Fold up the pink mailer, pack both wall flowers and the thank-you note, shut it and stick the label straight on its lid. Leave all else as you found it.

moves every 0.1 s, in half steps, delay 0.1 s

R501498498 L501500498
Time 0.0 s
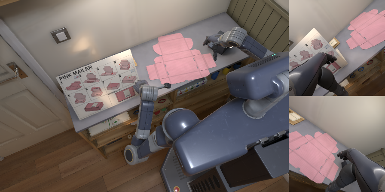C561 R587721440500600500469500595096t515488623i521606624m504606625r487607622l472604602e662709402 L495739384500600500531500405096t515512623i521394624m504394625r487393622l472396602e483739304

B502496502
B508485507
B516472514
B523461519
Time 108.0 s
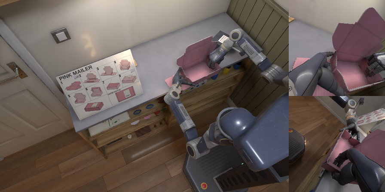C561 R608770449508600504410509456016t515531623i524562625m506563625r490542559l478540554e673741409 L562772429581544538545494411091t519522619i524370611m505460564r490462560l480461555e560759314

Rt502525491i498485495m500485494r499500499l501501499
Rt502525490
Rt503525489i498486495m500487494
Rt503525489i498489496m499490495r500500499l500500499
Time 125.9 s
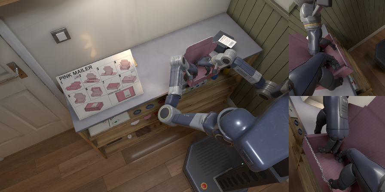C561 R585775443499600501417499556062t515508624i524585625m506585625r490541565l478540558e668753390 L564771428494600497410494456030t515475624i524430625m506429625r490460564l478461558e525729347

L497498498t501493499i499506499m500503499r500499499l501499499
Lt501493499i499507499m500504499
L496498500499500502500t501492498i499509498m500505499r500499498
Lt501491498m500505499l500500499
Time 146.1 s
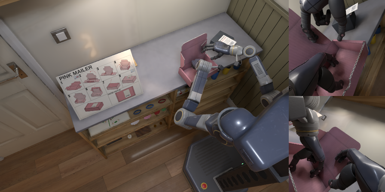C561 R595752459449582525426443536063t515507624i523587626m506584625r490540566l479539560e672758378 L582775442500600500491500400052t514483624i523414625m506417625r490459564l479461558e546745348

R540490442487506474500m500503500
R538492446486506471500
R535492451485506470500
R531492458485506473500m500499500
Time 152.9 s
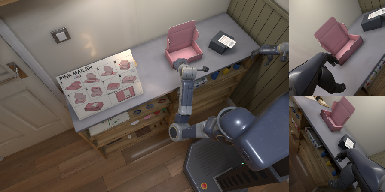C561 R669751442500600500424500565064t515508624i524587626m506587625r490540566l479539560e708750373 L548748424499599516508516402064t515493624i524413625m506414625r490460566l478461560e538748332

L473490402512498502500
L472490404513498501500
L474490404512498500500
L474490404511498501500
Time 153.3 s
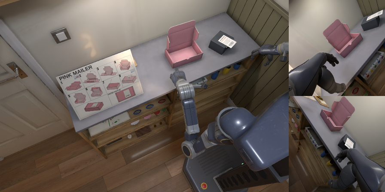C561 R669751442500600500424500565064t515508624i524587626m506587625r490540566l479539560e708750373 L543746404498597526509526404064t515493624i524413625m506414625r490460566l478461560e554758314

L472492404512498502500
L472492404513498501500
L474492404512498500500
L472492404511498501500
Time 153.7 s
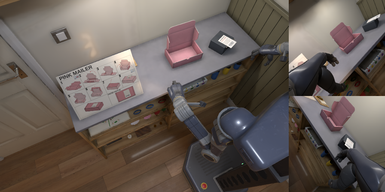C561 R669751442500600500424500565064t515508624i524587626m506587625r490540566l479539560e708750373 L537744384497593536509536407064t515493624i524413625m506414625r490460566l478461560e579761310

L472492404511498501500
L474494409510498499500
L484496443505500499500
L494500478
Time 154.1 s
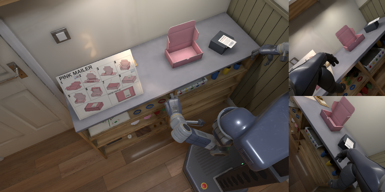C561 R669751442500600500424500565064t515507624i524587626m506587625r490540566l479539560e708750373 L531742365495590544509544411064t515493624i524413625m506414625r490460566l478461560e587760315

hold
L499500497500498500500
hold
hold
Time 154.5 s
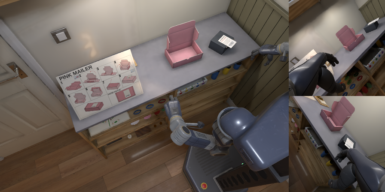C561 R669751442500600500424500565064t515508624i524587626m506587625r490540566l479539560e708750373 L531742364495590544509544411064t515493624i524413625m506414625r490460566l478461560e587760315

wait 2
L498500499
hold
L498500499
hold
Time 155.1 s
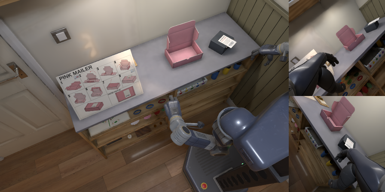C561 R669751442500600500424500565064t515508624i524587626m506587625r490540566l479539560e708750373 L531742364495590544509544411064t515493624i524413625m506414625r490460566l478461560e587760315

L499500497
hold
B501502500
B504507502
B508514504
B513522505
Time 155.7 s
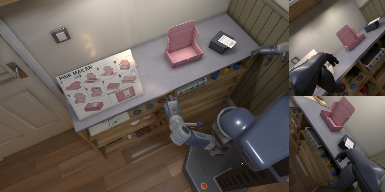C561 R668751442500600500424500565064t515507624i524587626m506587625r490540566l479539560e706750373 L530742364495590544509544411064t515493624i524413625m506414625r490460566l478461560e585760315

B517530506
B521536508
B524542510
B527547511
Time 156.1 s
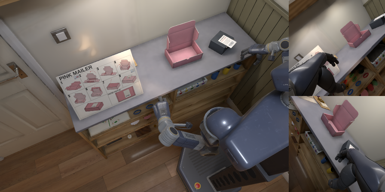C561 R654751443500600500423500563064t515507624i524587626m506587625r490540566l479539560e691750376 L517742363494590543511544411064t515493624i524413625m506414625r490460566l478461560e571760316

B529552512
B531555513
B532558514
B533560514
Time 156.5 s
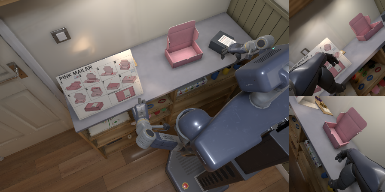C561 R620751447500600500420500560064t515508624i524587626m506587625r490540566l479539560e663750380 L487742361492590543515544411064t515493624i524413625m506414625r490460566l478461560e545760316

B534560514
B534560513
B533559513
B532556513
